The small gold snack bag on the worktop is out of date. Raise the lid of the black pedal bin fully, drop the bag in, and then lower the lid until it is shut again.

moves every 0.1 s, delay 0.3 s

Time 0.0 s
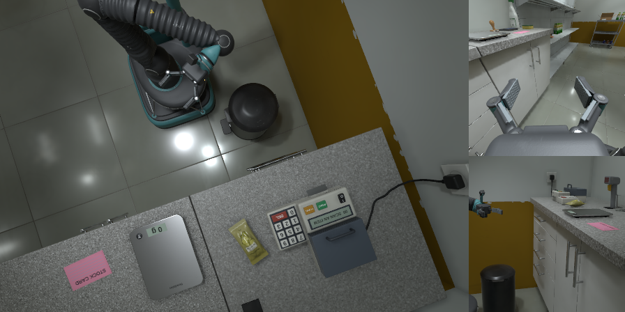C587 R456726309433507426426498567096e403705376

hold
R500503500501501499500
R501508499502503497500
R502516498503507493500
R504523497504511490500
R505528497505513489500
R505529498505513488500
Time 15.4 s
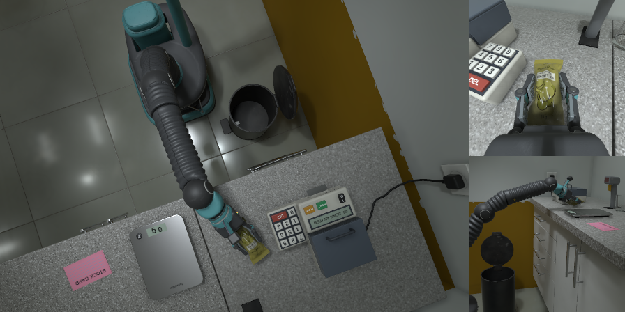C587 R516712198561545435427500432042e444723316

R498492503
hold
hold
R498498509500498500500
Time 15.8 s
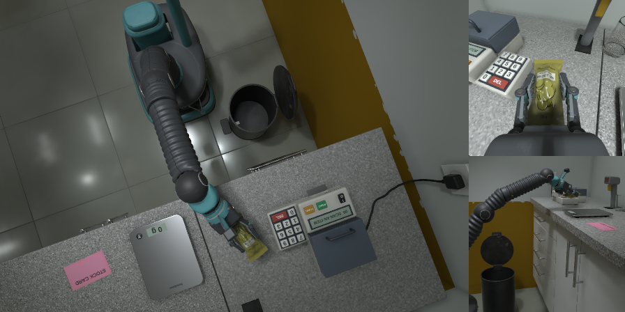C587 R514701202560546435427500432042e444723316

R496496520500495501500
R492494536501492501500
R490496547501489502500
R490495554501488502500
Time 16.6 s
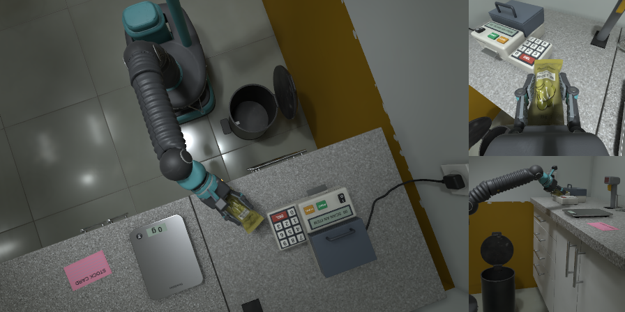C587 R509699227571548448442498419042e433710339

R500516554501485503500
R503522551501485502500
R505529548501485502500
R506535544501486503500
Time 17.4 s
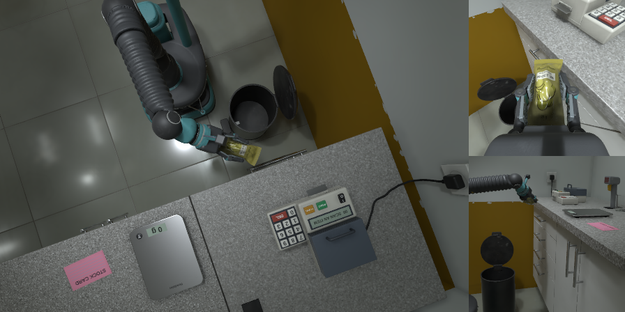C587 R510717270583553480478497402042e421704367

R508547529500488502500
R508548527501488503500
R508548526501489503500
R509548526501489502500
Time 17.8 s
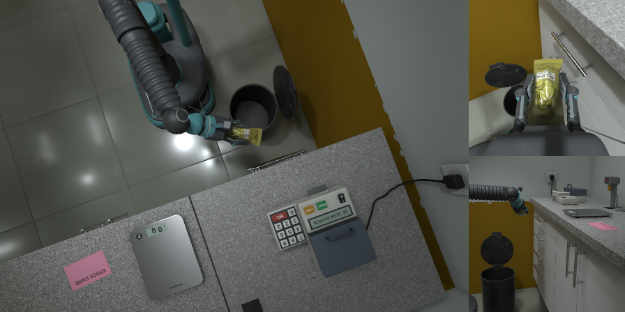C587 R513734282584554492493496400042e419703371

R508549525500489502500
R508550524500489502500
R508550523500490502500
R508550524501490502500
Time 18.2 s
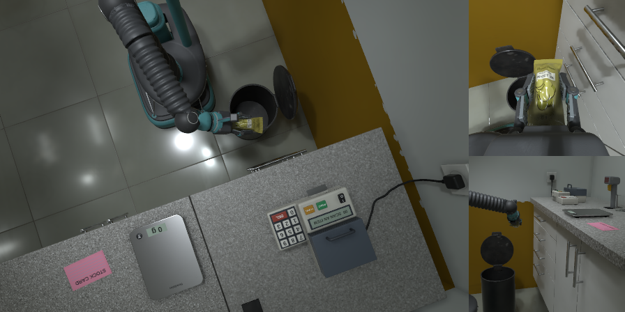C587 R517755293582557506510497400042e420704370

R508549524501490502500
R508549523500490502500
R507550522500490502500
R507550523500490501500
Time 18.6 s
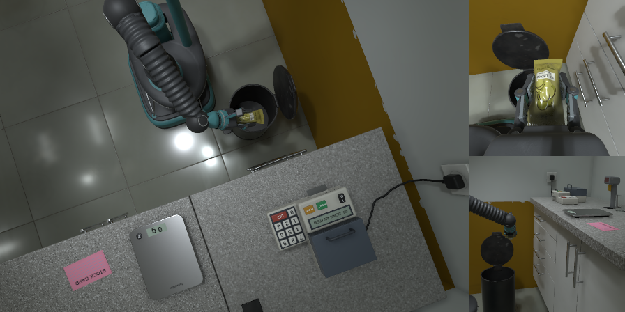C587 R521778304578559520526498403042e424704364

R507550523500490501500
R506550522500490502500
R506550522500490502500
R506550521500490501500
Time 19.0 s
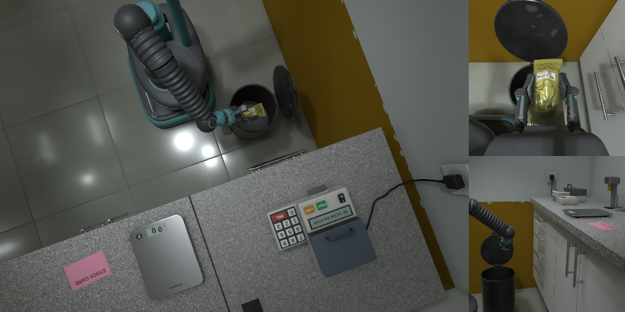C587 R524797313574560529538498408042e430705357

R505551520500490501500
R504552518500490502500
R503553517500490502500
R502551514499491501500
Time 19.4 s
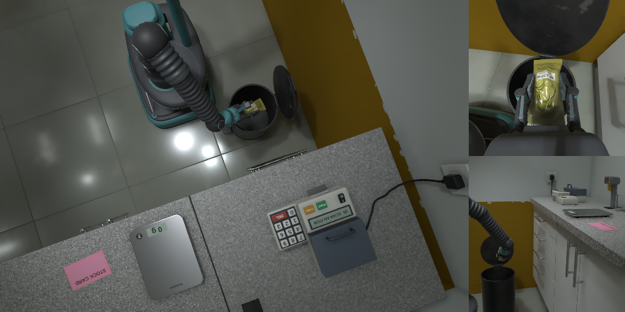C587 R527819322568562540551499414042e442709347

R502548512499492501500
R501536507499494501500
R500524504500496501500
R500510501500498500500
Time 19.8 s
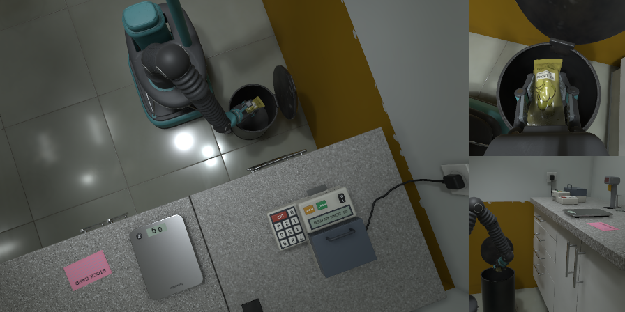C587 R528840329560564548563499422042e457718335

R500503500
hold
hold
R500500500500500500526
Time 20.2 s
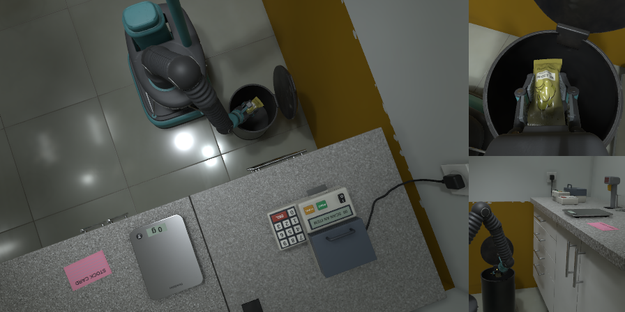C587 R528849330557564551567500426042e465725328

hold
hold
R500499500
hold
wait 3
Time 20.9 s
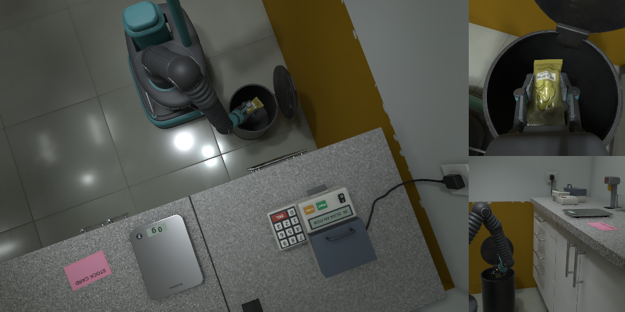C587 R528849330557564551567500426050e465725328

hold
hold
R499493499498498499500
R499485498496495498500
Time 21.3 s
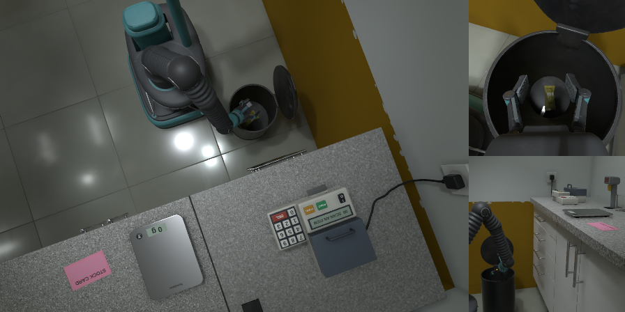C587 R528849330557564551567500426068e465725328

R501473497494490495500
R504464497492487493494
R508457499491486492500
R511455500491485492486
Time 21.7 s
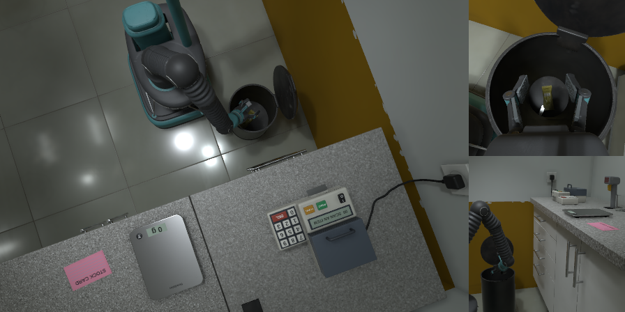C587 R528846330556565551569497428068e463723330

R513455500491485492500
R514455500490486492491
R515455501490486492500
R515455502490486492493
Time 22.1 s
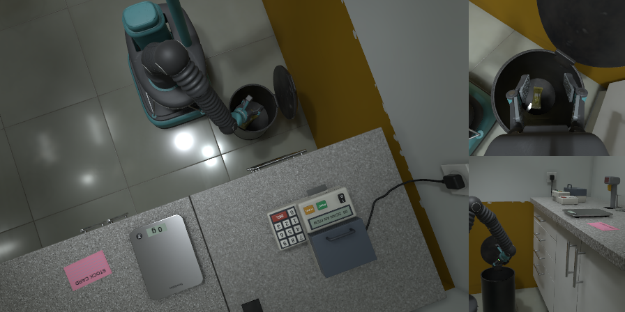C587 R531830329553565554581480444055e455716338

R515456501490486492500
R515455501490486492500
R516456502490486492500
R517457503490486491500
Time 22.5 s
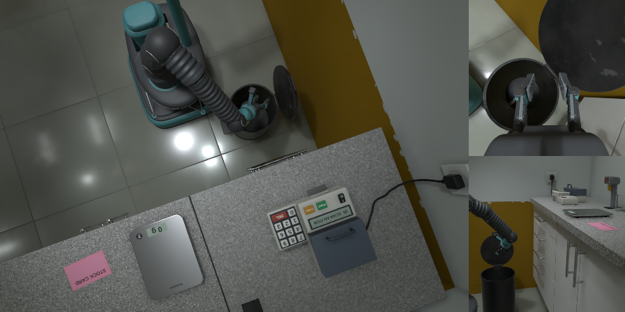C587 R537811329549568555587464466040e450712346

R519459503490487491500
R520461503490487491500
R523464505490487492500
R525469506490488492500
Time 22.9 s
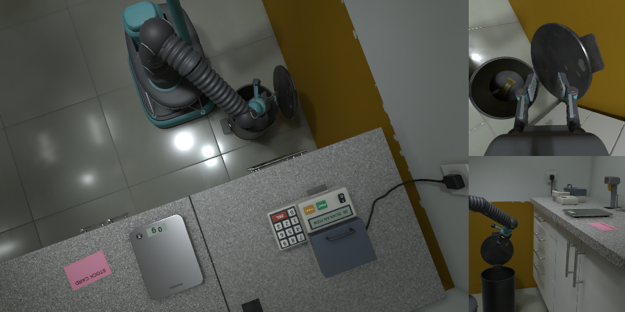C587 R544792330546570554586450491040e447710351

R523477506492490493500
R517484504494493495500
R510492502497496497500
R505496501499498498500
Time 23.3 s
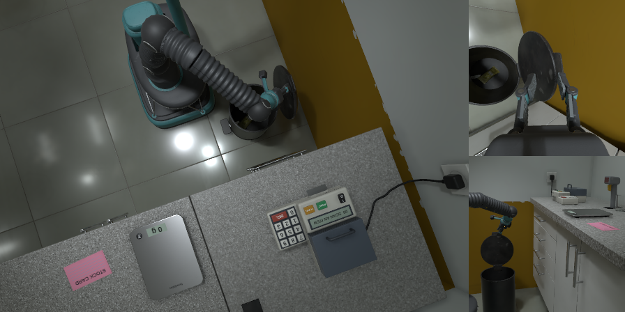C587 R554775332545573551578440517040e450710353

hold
hold
hold
R503504502
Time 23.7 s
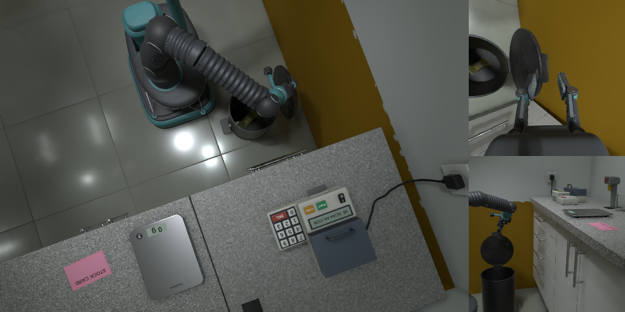C587 R558772333544574551575438524040e451711352

R507510505
R511517509500501500500
R511521512
R508523511
R503522509
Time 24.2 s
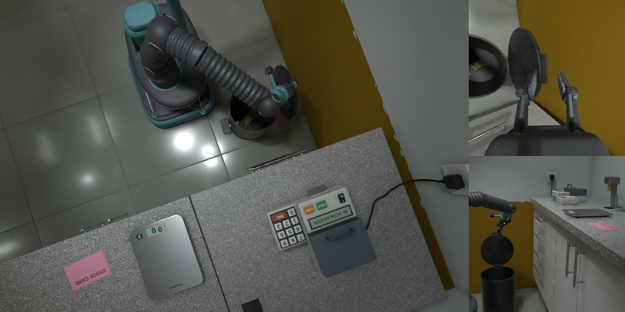C587 R560775335545574551575438524040e453711352

R498516505
R492509502
R484502497500500499500
R477498493500500498500
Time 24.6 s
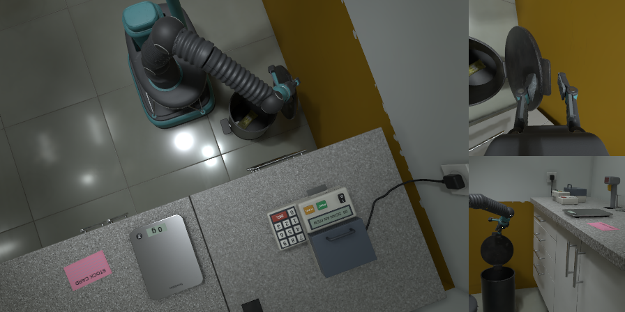C587 R563783339545574550575438524040e455712352

R469499490501500497500
R463501488501500497500
R457505486501500497500
R454509485501500497500
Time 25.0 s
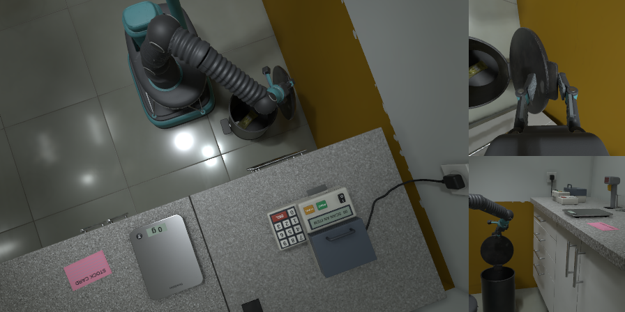C587 R557785338546573550574437523040e451710353

R453514485501500497500
R454518485501499497510
R455522485501499498500
R457526486501500498521
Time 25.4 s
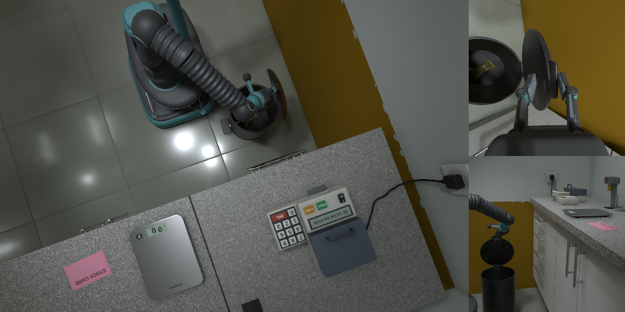C587 R540787332550569552571433522040e440707355

R462531488500500497500
R466537489500500497527
R472543491501500497500
R476546493501500497505
